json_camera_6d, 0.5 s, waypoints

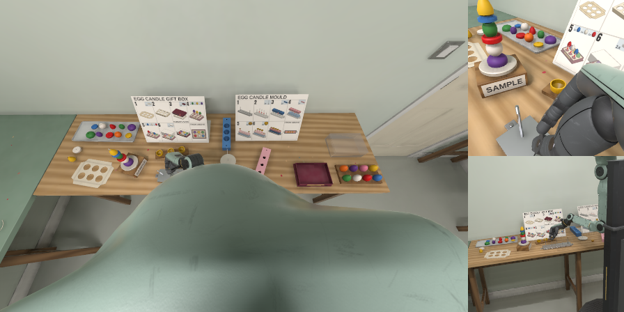R -369 78 879, -48 63 61, -51 -77 38, 0, tips 19 44 149, 22 67 151, 8 53 85, -14 49 76. Base. Camera 1714, 0 -44 -90
{"arm": {"position": [-0.369, 0.078, 0.879], "rotation": [-0.708, 0.130, -0.694, -0.514, -0.769, 0.380], "gripper": 0.000, "thumb": [0.019, 0.044, 0.149], "index": [0.022, 0.067, 0.151], "middle": [0.008, 0.053, 0.085], "ring": [-0.014, 0.049, 0.076]}, "base": [0.000, 0.000, 0.000]}

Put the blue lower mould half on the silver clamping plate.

{"arm": {"position": [-0.340, 0.049, 0.857], "rotation": [-0.708, 0.128, -0.694, -0.513, -0.770, 0.380], "gripper": 0.008, "thumb": [0.019, 0.037, 0.149], "index": [0.021, 0.074, 0.151], "middle": [0.008, 0.053, 0.090], "ring": [-0.014, 0.049, 0.080]}, "base": [0.000, 0.000, 0.001]}
